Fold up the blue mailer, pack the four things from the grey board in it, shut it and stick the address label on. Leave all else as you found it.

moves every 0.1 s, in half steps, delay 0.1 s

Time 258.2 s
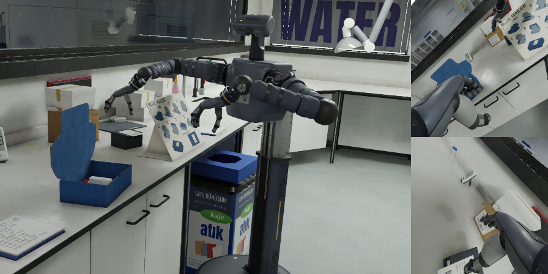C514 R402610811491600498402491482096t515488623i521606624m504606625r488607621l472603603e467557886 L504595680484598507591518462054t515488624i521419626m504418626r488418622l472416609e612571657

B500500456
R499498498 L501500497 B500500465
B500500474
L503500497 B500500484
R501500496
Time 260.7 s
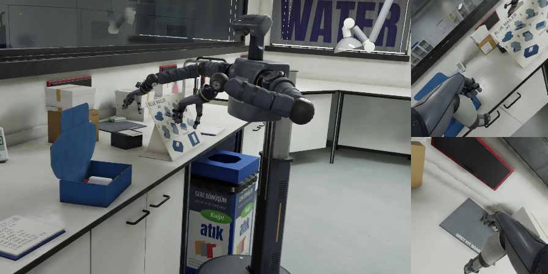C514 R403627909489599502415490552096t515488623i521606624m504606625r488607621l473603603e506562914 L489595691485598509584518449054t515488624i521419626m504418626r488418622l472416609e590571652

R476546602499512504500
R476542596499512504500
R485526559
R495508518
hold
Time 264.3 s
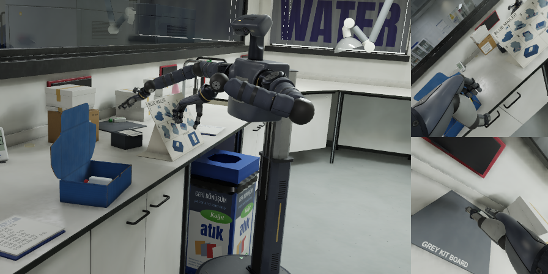C514 R398637931486599502420488559040t573589582i526640602m504648608r484636606l464617593e499562911 L489595691485598509584518449054t515488624i521419626m504418626r488418622l472416609e590571652

Rt492504499i501503496m500505495r500503496
R490516514t496502500l499502497
R467548542503500501500
R453562557503500503500
R457554549503500503500
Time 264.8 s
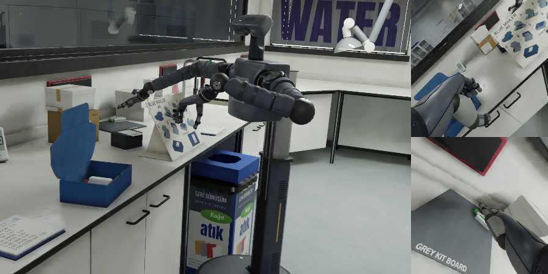C514 R396639934486599502420488559029t556603575i527641600m504653602r483645597l461620589e493562908 L489595691485598509584518449054t515488624i521419626m504418626r488418622l472416609e590571652

R467542536503500503500
R479536526
R488532516
R494530508
R497528505
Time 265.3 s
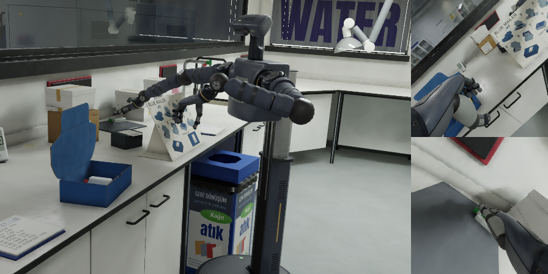C514 R387653944485599504420485559029t556604575i527641600m504653602r483645597l461620589e478575896 L489595691485598509584518449054t515488624i521419626m504418626r488418622l472416609e590571652

R501520502501502502500
Rt501500500i500502498
R502502493i499502498r499499501
R508502487499500498500t499500500m499498502
R517502480i500503496m499498503
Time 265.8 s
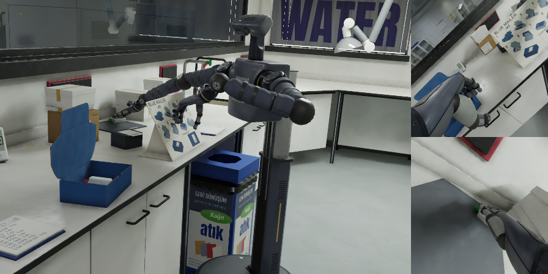C514 R387657944483598505421483559031t557603575i527643598m505655600r483645597l461620589e477579894 L489595691485598509584518449054t515488624i521419626m504418626r488418622l472416609e590571652

R526502475m500497503
R531504471
R531504467m500496504
R531504465r500499502
R531504465
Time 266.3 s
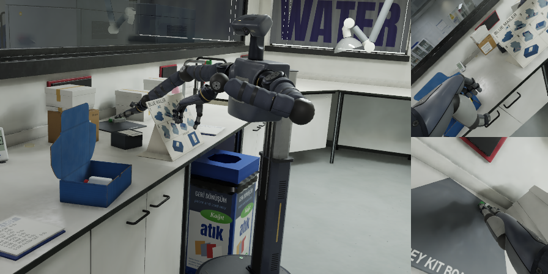C514 R393657938483598506421483559031t555604575i527645596m504655600r482646596l461620589e482568900 L489595691485598509584518449054t515488624i521419626m504418626r488418622l472416609e590571652

R533504464
R534504462
R531502465m500496505r500501498
R524500471m500500501r500502497
R517496480m500502499r500501498
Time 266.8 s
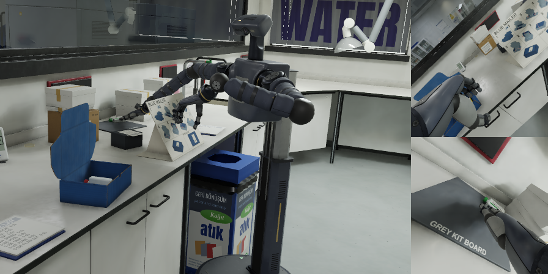C514 R401658929483598505421483559030t555604575i527645596m504652604r482645598l461620589e491564907 L489595691485598509584518449054t515488624i521419626m504418626r488418622l472416609e590571652

R509476489r500499501
R501452502499502498500m500501498r500499501
R481426527500516494500m500502497
R462408552499528490500m500502497
R454400561498534488500m500502497
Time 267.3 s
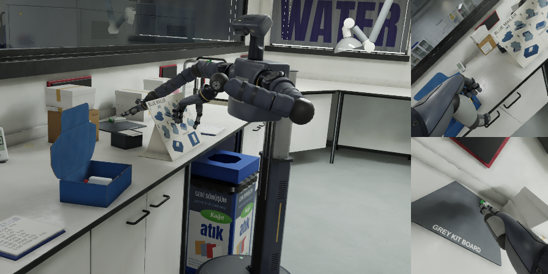C514 R402648929485599506424485563030t555604575i527645596m504652604r482645597l461620589e497562910 L489595691485598509584518449054t515488624i521419626m504418626r488418622l472416609e590571652

R457406556500534487500m500501498
R475442533499520492500m500502497
hold
R501498504m500503496
R501500502
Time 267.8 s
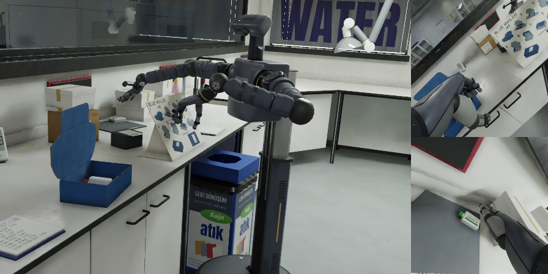C514 R394629939495600506439492578029t555604575i527645596m504651606r482645597l461620589e489561906 L489595691485598509584518449054t515488624i521419626m504418626r488418622l472416609e590571652

Ri500499501m500501498l499503496
Rt511493504i499494506m500497502r500500501
Rt523468520i497484516m500491507r501494506l500502497
Rt514438538i496474520m500478513r503485514l503498503
Rt479415545i496476516m500467513r504473519l507493508
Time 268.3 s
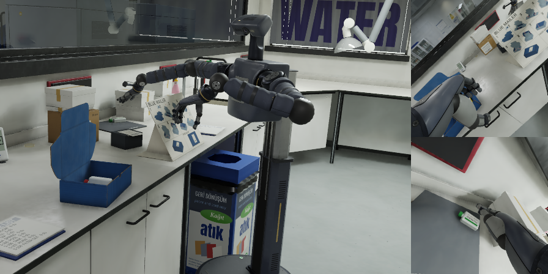C514 R394629940495600507438492578031t567594580i525636606m504644612r482644599l460621588e489561906 L489595691485598509584518449054t515488624i521419626m504418626r488418622l472416609e590571652

Rt441415529i497479511m500468508r504475515l510486512
Rt446446511r502483509
Rt468472498r501488505
Rt490490497l502496503
Rt496496499i501500500
